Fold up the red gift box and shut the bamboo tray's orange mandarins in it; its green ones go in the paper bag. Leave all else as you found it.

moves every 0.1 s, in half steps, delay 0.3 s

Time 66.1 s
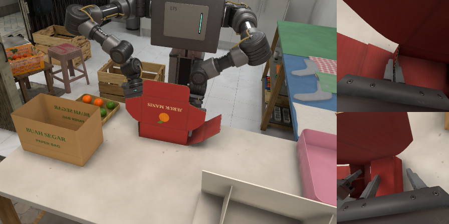C535 R480667483528583452406534503067e405580529 L528680469486582445403500524003e583584487

R508530499506510523500
R508530499507510517494
R504530498507510515500
R500530498505508516485
R496536498506510521500
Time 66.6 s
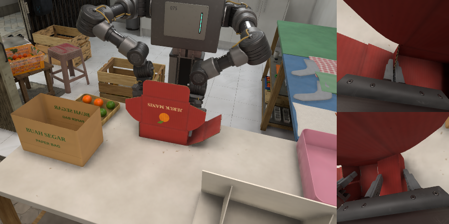C535 R482671483511587453402518512053e422577520 L528680468487582445403500524003e583583487

R502540498506512521490
R498536500505508514490
R496526502504504502481
R490518501
R490514501502500496490
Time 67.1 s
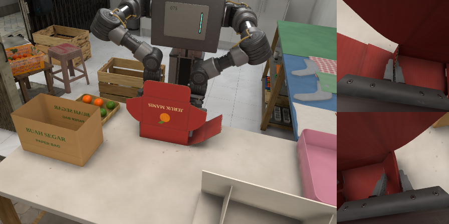C535 R480677483490589456402499521032e438579514 L528680468487582444403500523003e583583487

R490510501
R490506501500500500491
R490506501500500500491
R492504499502500500493
R492496499502500500493
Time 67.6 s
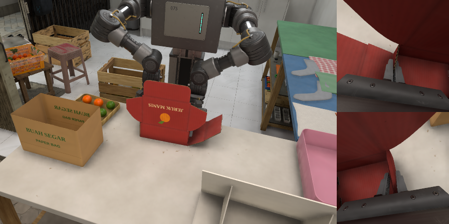C535 R478678484491589456402500521015e435580515 L528680468487582444403500523003e583583487

R492490499502500500494
R492490499500500500494 L498514498
R496496498500500500495
R498498498500500500495 L502514498
hold
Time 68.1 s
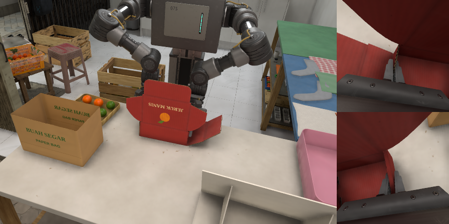C535 R477677484491590456402500521010e433579515 L528680468485582445403499524003e583583487

hold
hold
hold
hold
hold
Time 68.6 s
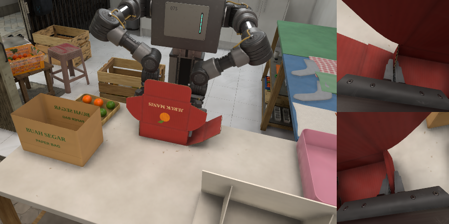C535 R477677484490590457402499521009e434579515 L528680468485582445403499524003e583583487

hold
hold
R500504500500500498507
R500510500
R500518500
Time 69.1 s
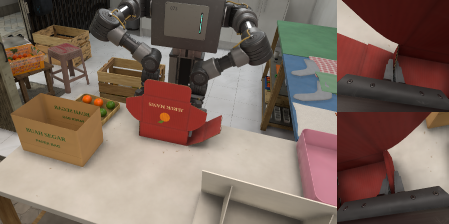C535 R477677484490590457402499521009e434579515 L528680468485582445403499524003e583583487

R500524500500500498500
R502528500
R502536500
R502536500
R502538498
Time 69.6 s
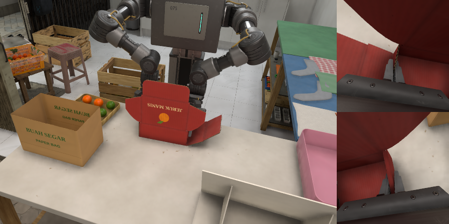C535 R477680484491589456402501521010e433582516 L528680468487582444403500523003e582583487

R502538496
R502540496
R500540496e510524499
R501536494
R501522494
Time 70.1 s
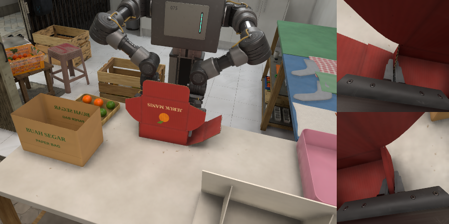C535 R477683484491591460402500521009e433583516 L528680468487582444403500523003e582583487

R501510492
R501506492
hold
hold
hold
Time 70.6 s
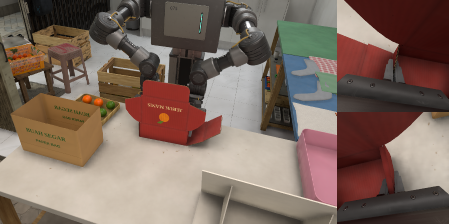C535 R477683485492592461402500521010e434582516 L528680468487582444403500523003e582583487

R501508494492500501490 L500514498498500500516
L500510502500500500528
L505480516512498497500
R501510494 L511444533523494494500
R501510494492500501500 L517412538518494496500
L523404536510498497500e514412505
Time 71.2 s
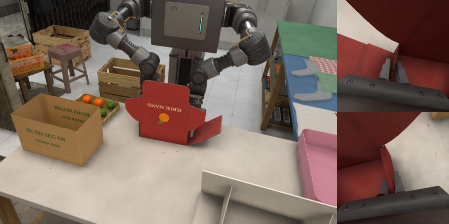C535 R477683484492591460402500521009e433582516 L528679470487584448403500523030e583582487

L535400517506500499500e529406511
L547406496504498498500
L566424480504498498500
L587444473
L599474468
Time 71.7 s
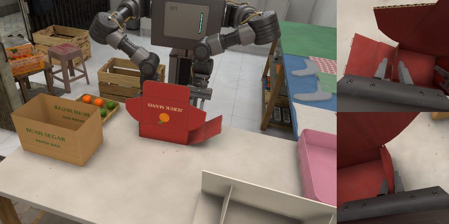C535 R477683484492591460402500520009e433582516 L535655476490589456402500521031e590560489

L603500467
L593534466
L577554471e585544519
L544542482
L515516493
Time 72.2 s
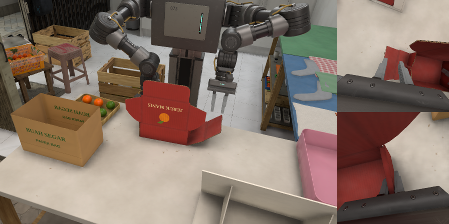C535 R477683484492591460402500520009e433582516 L559649469491590457402500521031e619559494

L498502498
hold
hold
hold
L498502498
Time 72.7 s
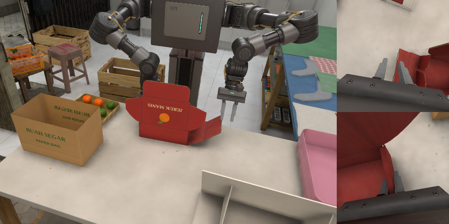C535 R477683484492591460402500520009e433582516 L565655467491590457402500520031e625562496

L498502496
L498502496
hold
hold
L513516493
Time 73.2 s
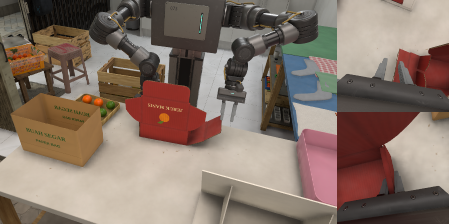C535 R477683484492591460402500520009e433582516 L565655467491590457402500520031e625563496

L525534486
L519562490
L498576496500498500500
L471542506
L453494508500500500515
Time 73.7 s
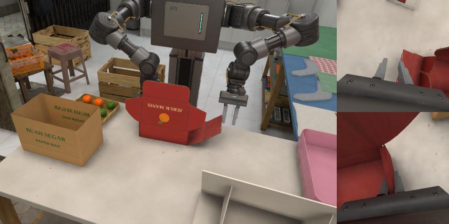C535 R477683484492591460402500520009e433582516 L568661465491590457402500520031e628568496

L453468510
L459468508500500500540
L449472510500500500540e443470485
L435474510500500500531e427468484
L433480512
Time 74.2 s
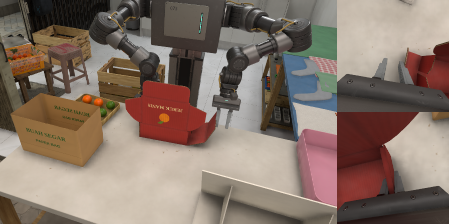C535 R477683484492591460402500520009e433582516 L559662467491590457402500520046e619569493

L439486511502502504500
L445498507503508514500
L445512507506514525500
L451528508508514529500
L459536508508514529500
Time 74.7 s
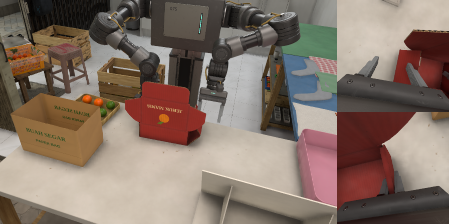C535 R477683484492591460402500521009e433582516 L544657470486590458403495522076e606565490

L465542509506516529500
L467538507506514527497
L461528509504510518500
L451514512501506510500e474520496
L445508513500502502493
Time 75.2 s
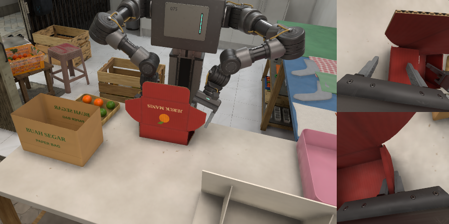C535 R477683484492591460402500520009e433582516 L533665472460585466410470532077e618580492

L449508512500500498486
L467518507499494488500
L488524503496490478495
L492528501496490478500
L492530501498492482493
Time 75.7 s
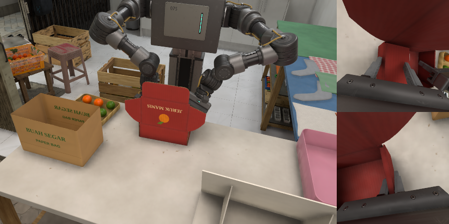C535 R477683484491591460402500521009e433582516 L522668474459585466411470533061e607582489

L496530502499492484500
L496530502499492484486
L500536500498490480500
L496542502498488480490
L500536500499490486481
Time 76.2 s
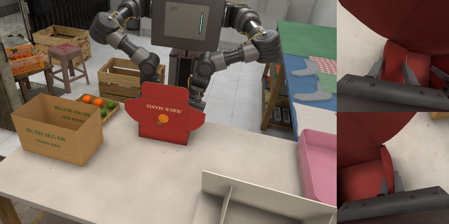C535 R476683484491591460402499521009e433582516 L524673474480589459404490525042e589580487

L500528502502498496490
L504522500504500502490
L510518499502500502490
L512510497500500500490
L510504497500500500490
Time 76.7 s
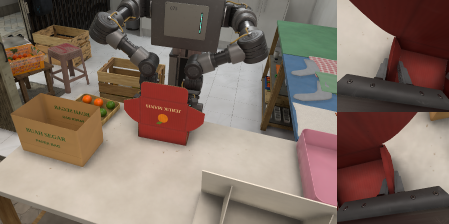C535 R476683484491591460402500521009e433582516 L526678474491590457402500520027e581583487

L508502497502500500490
L506502497502500500490
R505510494 L504502496500500500492
R502510496 L502500498500500500492
L500494498500500500493
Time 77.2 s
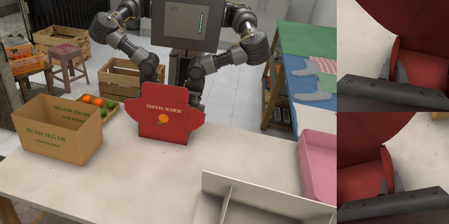C535 R477683484492591460402500520009e433582516 L527679473491590457402500520016e583583487

L500488498500500498493
R502510496 L500490498500500498494
L498496498500500500494
hold
hold
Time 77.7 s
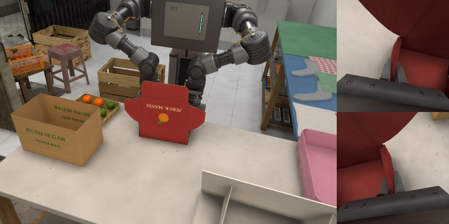C535 R477683484493591459402502520009e432582516 L528677473492590457402501520011e583582487

L498498500
hold
hold
hold
hold
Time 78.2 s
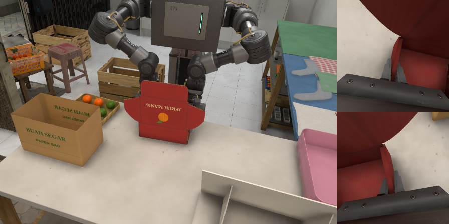C535 R477683484493591459402502520009e432582516 L528677473492590456402501520010e583582487

hold
hold
hold
hold
hold
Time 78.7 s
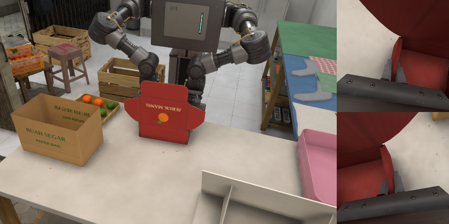C535 R477683484493591459402501520009e432582516 L528677473493590456402501520009e583582487

L496504502502500504507
L496512502
L496518502
L496524502e496512502
L496528502
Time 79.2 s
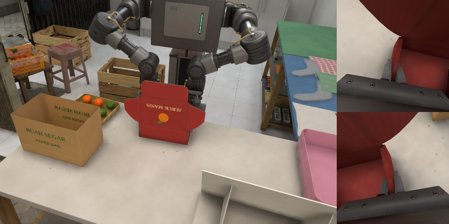C535 R477683484492591459402501520009e433582516 L528678473492590457402500520010e583583487

L496534502
L496538502
L496538502
L496540500
L496542500
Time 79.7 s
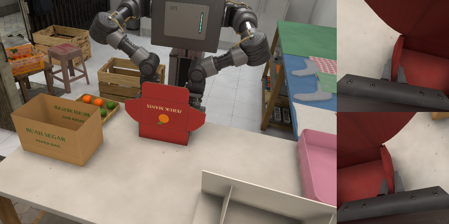C535 R477683484492591460402500521009e433582516 L528681473492590457402500519010e583584487

L496538498494502501507
L496534496
L496520496
L495508494
L495506494
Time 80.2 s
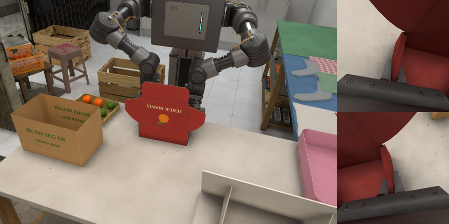C535 R477683484492591460402500521009e433583516 L528683474492592461402500519010e583586487

hold
hold
hold
R499498484 L493496485494500501490
R494486471 L488484475
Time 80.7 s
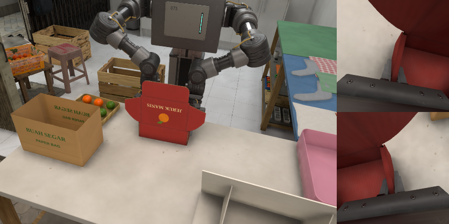C535 R477682484491591459402500521009e433582516 L528683474492591460402500519010e583585487

R490486457496498500500 L484484458
R486492449500498500500 L480492452498498502500
R485496442500498500500 L481498446
R487500445500498500500 L480500448
R492510457 L485510461498498500500
R496516476500500500517 L490516479498498500517
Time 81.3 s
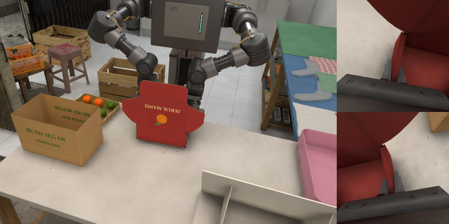C535 R474680475491590457402500520009e431581516 L526680465492590458402500519009e582584487

R501512490 L495512492
hold
hold
hold
R502506500498500500500
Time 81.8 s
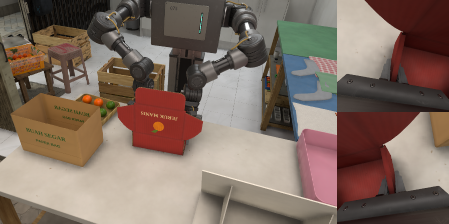C535 R472682467492590457402500519026e432582516 L523682457492590457402500519026e580586487

hold
L500506500498498500500
hold
L500504500
R500500502e508492497 L500498500e498492500
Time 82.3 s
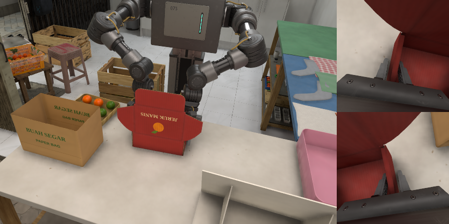C535 R472682467493590457402501518026e431582516 L523682457492590458402500518026e581586487

R500486502e508480497 L502486500e496480502
R502470500e506470499 L500470500e496466500
R502456500e502460500 L500456500e500458500
R500448502e500452500 L500448502e500452500
R500448500e500450500 L502448502e502450500
R500452500e500452500 L500452500e500450500
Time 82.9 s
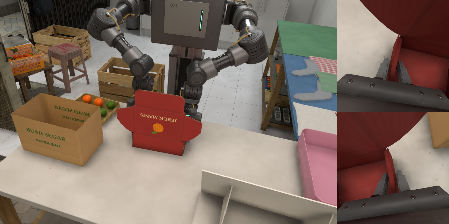C535 R472676467492590457402500519026e432576516 L523676457492590457402500518026e580579487

R500452500e500454500 L500452500e500452500
R500456500e500458500 L500458500e500456500
R500456500e502456500 L500456502e500456500
R500454500e502454500 L500454500e500454500
R500454500e500454500 L500454500e500454500
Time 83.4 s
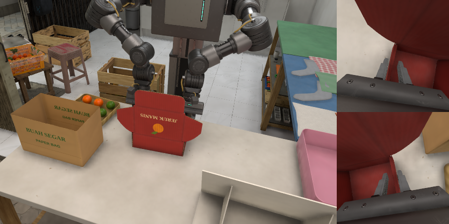C535 R472663467492590456402500519026e432564516 L523663457492590457402500518026e580567487

R500456502e500456500 L500456500e500456500
R500458502e500458500 L500458500e500458500
R500458500e500458500 L500458500e500458500
R498464500e502462500 L500464502e500462500
R500476500e502474500 L500476502e498472500
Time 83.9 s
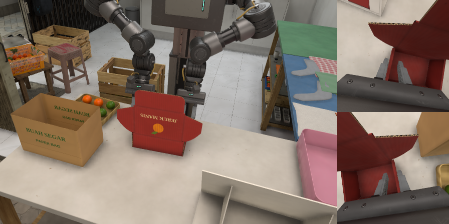C535 R472651467492590456402500519026e432552516 L523651457492590457402500518026e580555487

Re502488500 Le500488500
hold
L500500498
hold
hold
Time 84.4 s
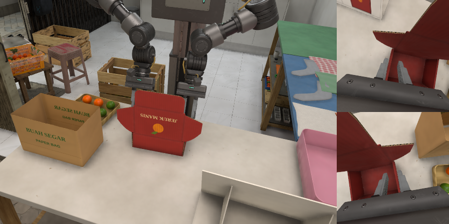C535 R472646467492590456402500519026e432546516 L523646458492590457402500518026e580549487

R479496510500502500500 L517496514506510499506
R456494522502504498500 L534496527510522499512
R433496534502504496500 L539494532512526499500
R420498541504506496500 L538496527512528497513
R410502544504506496500 L532496519512528497500
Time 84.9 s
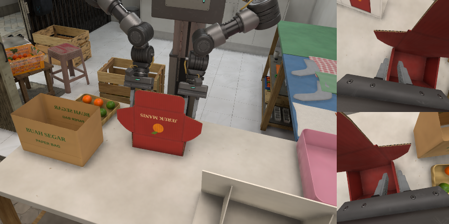C535 R468646469492590457402501520026e428545517 L526646460490591461403500525027e585548487

R408504544504506496500e416492545 L529494511510528499500
R410506544504506496500e417504555 L526494502508528499500
R410510544504506496534e414518565 L526494496508528501500
R412518547504508496500e420520565 L525494492508528501500
R414526547502506496500e432516564 L523492490506528501500
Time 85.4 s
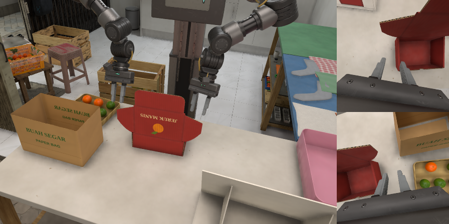C535 R445646480493591460403503525026e406544528 L535645464483595473412498548040e598545487

R416536545504506496500e440518561 L521492490506530501500
R418544539504506496500e446538566 L521494488506530501500
R423554531504508498500e455546560 L519494488504528502500
R427562526502508498500e470540546 L515492487504528502500
R444556515502506498500e483532529 L511490487504530502500
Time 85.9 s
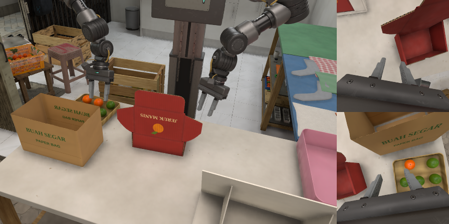C535 R423654491493593464405505531060e388550545 L541643462477596484428494569040e606542489

R463542509e493522515 L507490487502532502500
R484522505e497514508 L503490486500532504500
L501490484500532504500
R500500500 L500490482500532502500
R500500500500500498500 L498488478498532502500
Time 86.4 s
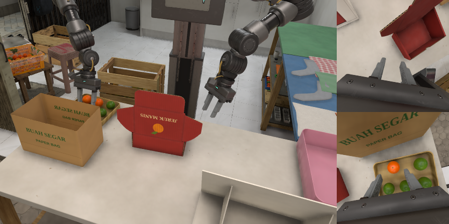C535 R410666495493594466406505535060e384558552 L543641458471595493450492586040e608540489

L494486475498532504500e490502497
L494484471497534506500
L495486469497534506500
L495484465496534504500
L493484465494534503500
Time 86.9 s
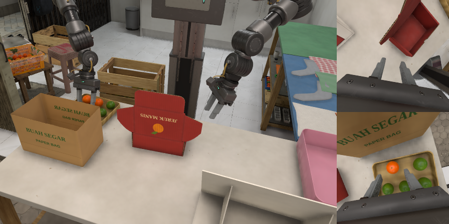C535 R410666494494594466406506535060e383558552 L542638452467594501478492597040e605539489

L493484463494536505500e468504495
L491484461494536505500e462512497
L493484461494534505500
L494488475496522504500
hold
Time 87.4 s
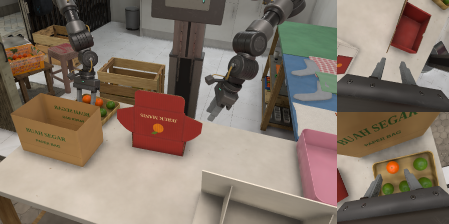C535 R410666495494594466406506535060e383558552 L541634443464593507510496599040e597539487

L500500500
hold
hold
hold
R498498502 L500498500
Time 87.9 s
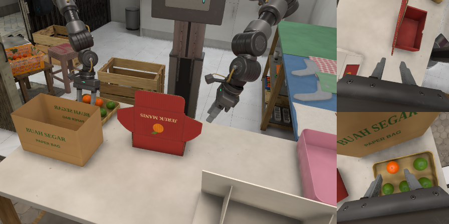C535 R410666495494594466406506535060e383558552 L540632440464593509519498598040e593539487

L500498502
hold
hold
hold
R499528494
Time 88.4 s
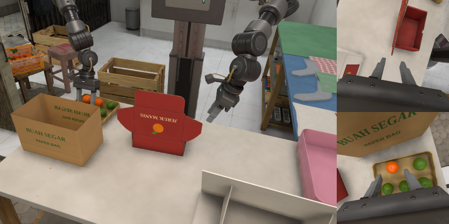C535 R410666495494594466406506535060e383558553 L540632440464593509519498598040e593539487

R497556486
R496572480
R494570475 L500500500
R496554482
R499532490
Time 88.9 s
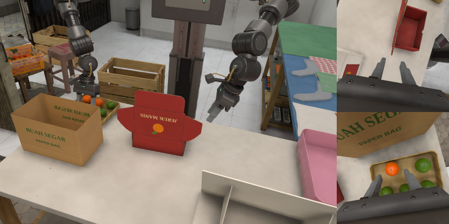C535 R410675492494594467406506535060e387565550 L540632440464593509519498598040e593539487

R500514496
hold
hold
R500500500500500502495
hold
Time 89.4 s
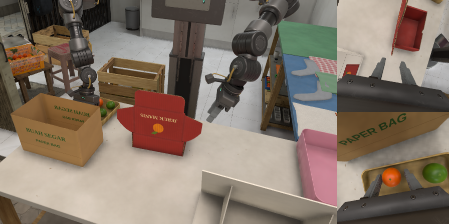C535 R409684489494594466406506535060e391571548 L540632440464593509519498598040e593539487

R500498500500500500495
hold
R500500500500500500495
R500500500
R500500500500500500495
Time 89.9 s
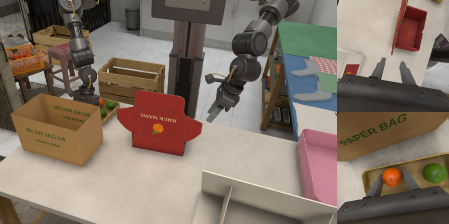C535 R409684489493594466406506535052e391571548 L540632440464593509519498598040e593539487

hold
R500496502
R501480508
R503458514500500500495
R504436522e471450516
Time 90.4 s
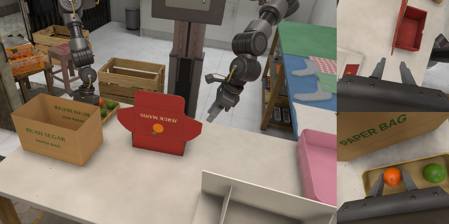C535 R409683489493594467406506535046e391571548 L540632440464593509519498598040e593539487

R506428527
R504450518
hold
hold
hold
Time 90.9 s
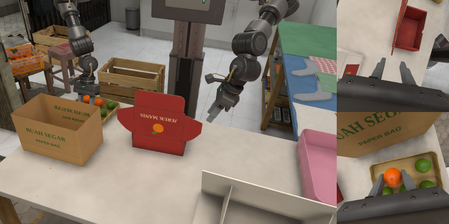C535 R410670494493594466406506535045e384561552 L540632440464593509519498598040e593539487

hold
hold
Re495514512
Re490528525
Re489534529
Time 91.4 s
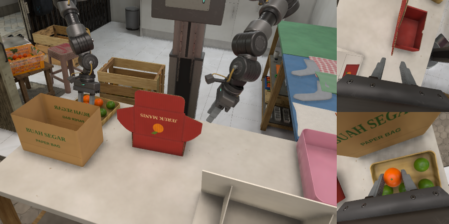C535 R410670494493594467406506535045e384560552 L540632440464593509519498598040e593539487

Re491536529
Re493536530
Re496536528
Re498534526
R502494502e498530524
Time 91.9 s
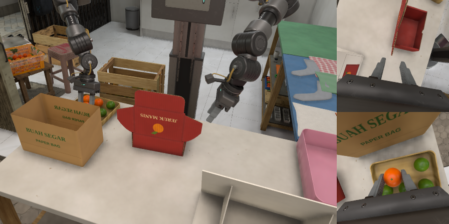C535 R410670494493594467406506535045e382569558 L540632440464593509519498598040e593539487

R510476505500502500500e497510514
R524460506500506498500
R544454500501516492500
R563460493501526486500
R575474486503532484500
